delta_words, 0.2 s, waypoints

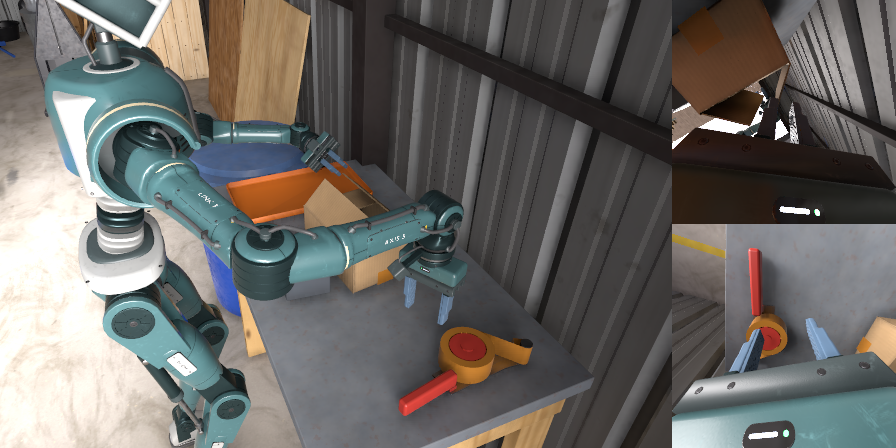R 161 651 678, -1 100 0, -78 0 63, 60. L 6 672 1269, 59 14 -80, 66 -65 38, 18. Base. Camera 1609, 0 56 83, 100 1 0

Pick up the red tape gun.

R right 15 down 4 near 49 cw 14 L right 0
